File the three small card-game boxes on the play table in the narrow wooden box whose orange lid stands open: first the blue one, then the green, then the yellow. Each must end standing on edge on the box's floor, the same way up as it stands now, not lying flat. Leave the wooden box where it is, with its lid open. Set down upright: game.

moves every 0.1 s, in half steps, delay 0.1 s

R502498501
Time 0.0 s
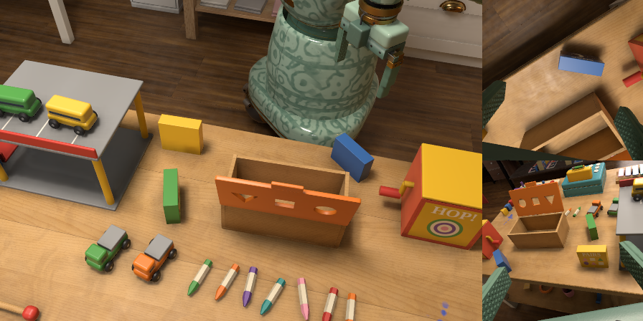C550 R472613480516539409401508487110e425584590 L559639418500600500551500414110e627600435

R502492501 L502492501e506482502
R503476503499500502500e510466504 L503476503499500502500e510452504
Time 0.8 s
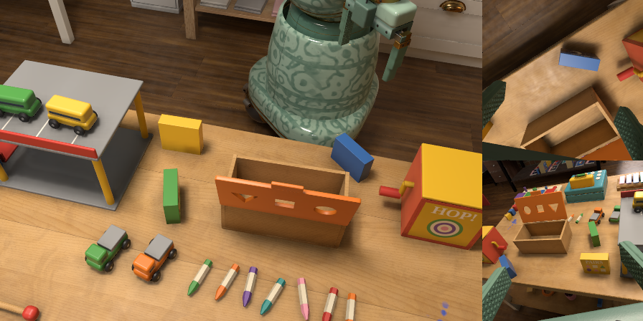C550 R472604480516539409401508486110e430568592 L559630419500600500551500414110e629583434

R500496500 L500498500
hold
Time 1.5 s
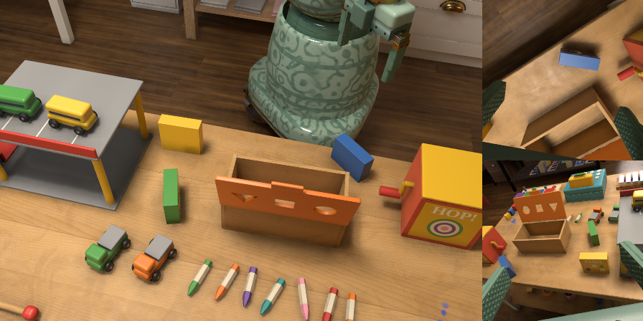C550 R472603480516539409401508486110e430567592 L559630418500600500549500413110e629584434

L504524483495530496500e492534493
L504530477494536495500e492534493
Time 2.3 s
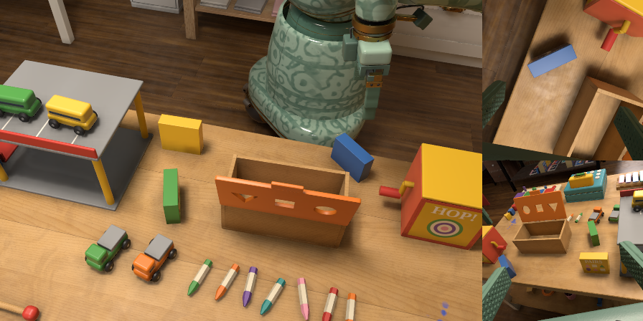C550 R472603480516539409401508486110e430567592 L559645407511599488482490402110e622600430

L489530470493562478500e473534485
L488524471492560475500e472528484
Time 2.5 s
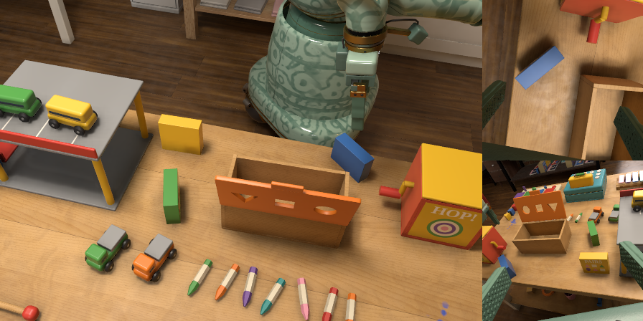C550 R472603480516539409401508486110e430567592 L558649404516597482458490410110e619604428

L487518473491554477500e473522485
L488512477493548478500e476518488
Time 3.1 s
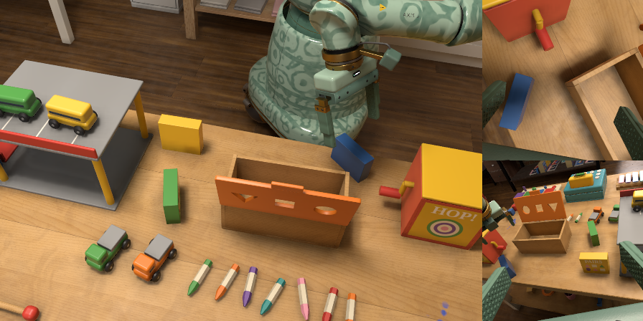C550 R472603480516539409401508486110e430567592 L555653396525590465419499441110e613608424

hold
L502498501500500500500
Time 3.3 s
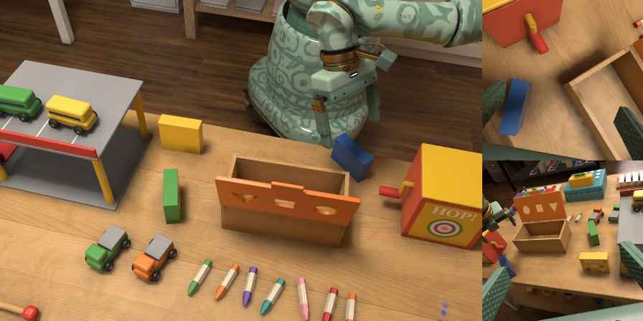C550 R472603480516539409401508486110e430567592 L554653396525590464417500444110e612608424

hold
hold
hold
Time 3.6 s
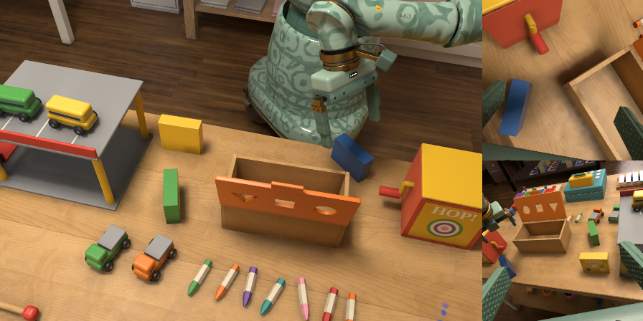C550 R472603480516539409401508486110e430567592 L554653396525590464418500443110e613608424

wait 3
L511512518500500500460
L524530534500500500460
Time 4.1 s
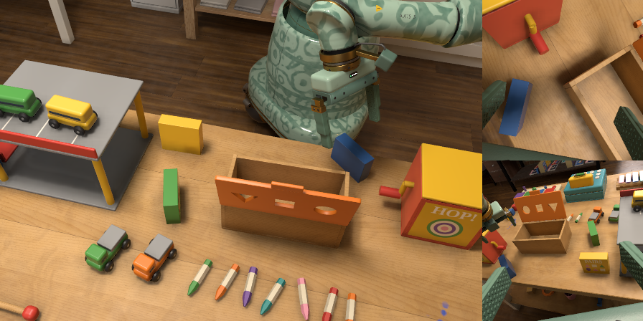C550 R472603480516539409401508486110e430567592 L555654397525590464418500443092e613609425

L532550543500500500466e530530539
L530564545e529532543
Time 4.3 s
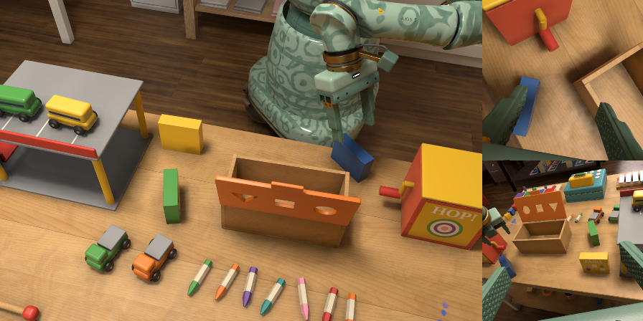C550 R472603480516539409401508486110e430567592 L558659402525590464418500443058e617613429

L529558546e528536548
L527542542e525534548
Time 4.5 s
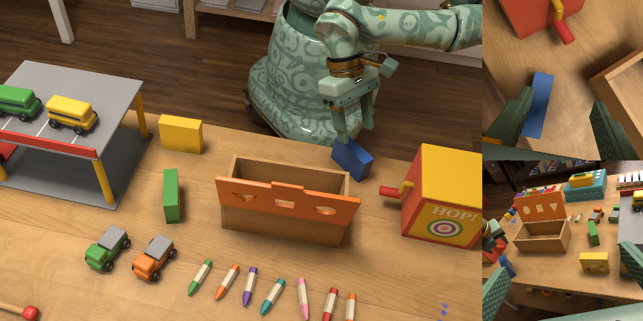C550 R472603480516539409401508486110e430567592 L561666407524590464417500444058e620617435

L519522527e515520531
Le505504510
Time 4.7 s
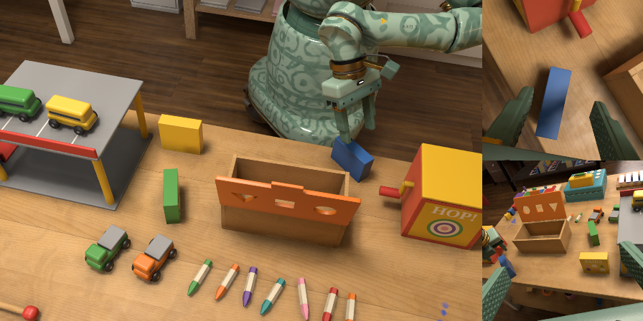C550 R472603480516539409401508486110e430567592 L563669410524590464417500444058e622619439

hold
L500498500498500499500
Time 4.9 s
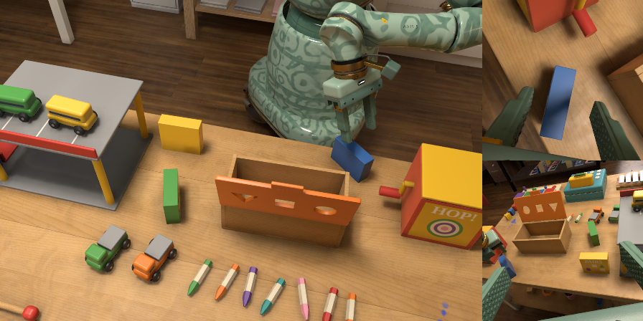C550 R472603480516539409401508486110e430567592 L563669410524590464417500444058e622619439

hold
hold
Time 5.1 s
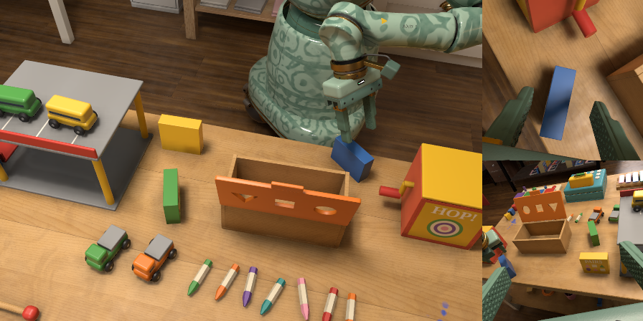C550 R472603480516539409401508486110e430567592 L563669410525590463417500444058e622619438

L504526495501502498500
L511552491
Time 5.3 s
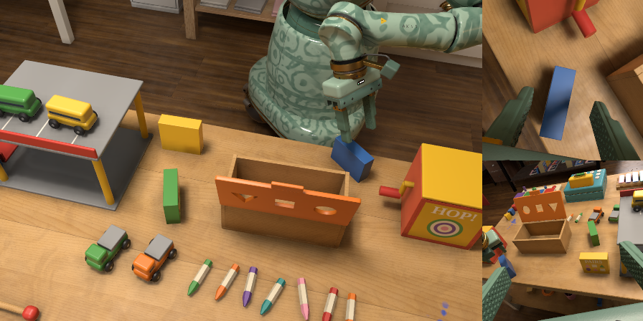C550 R472603480516539409401508486110e430567592 L564671410525590464417500444058e622620439

L509566492502502501500e501542538
L505568497e498538533
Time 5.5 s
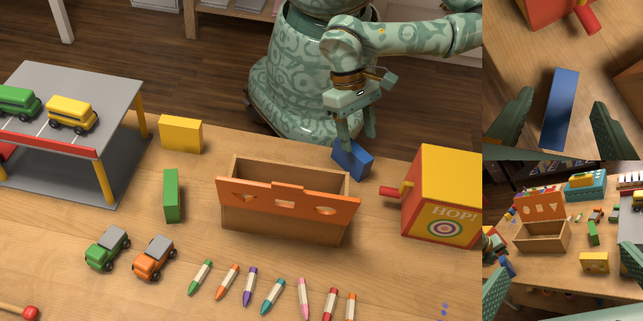C550 R472603480516539409401508486110e430567592 L565678409525590464417501445058e622624443

L501556498
L502538501500500500500
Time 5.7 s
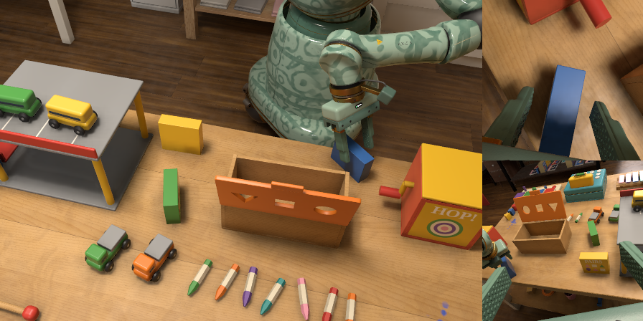C550 R472603480516539409401508486110e430567592 L565685408524590464416500445058e621627445

L502518501
hold
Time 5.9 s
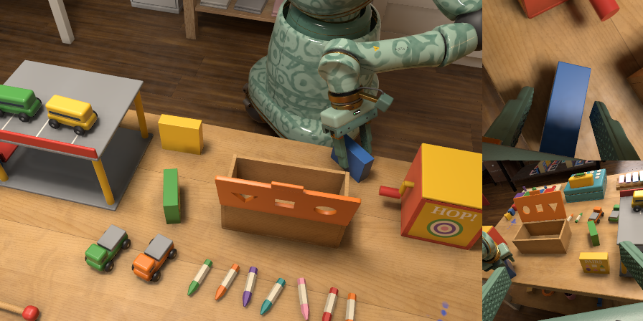C550 R472603480516539409401508486110e430567592 L565687408525590464417501445058e621628445

hold
L500498500500500500468
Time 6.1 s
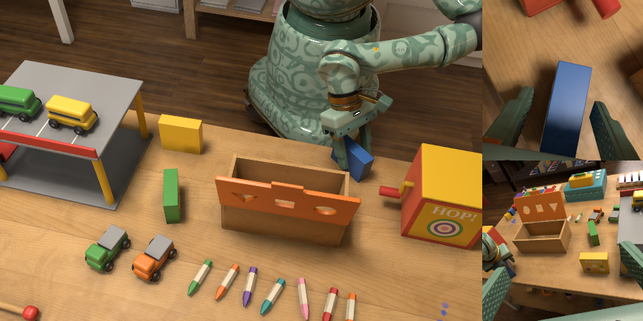C550 R472603480516539409401508486110e430567592 L565687408524590464416501445058e621628445

hold
hold
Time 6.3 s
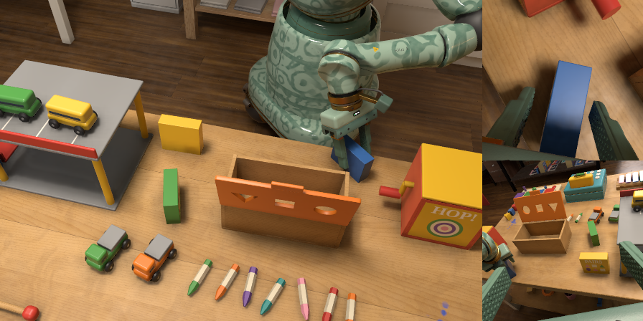C550 R472603480516539409401508486110e430567592 L565687408524590464416501445028e621628445

hold
hold
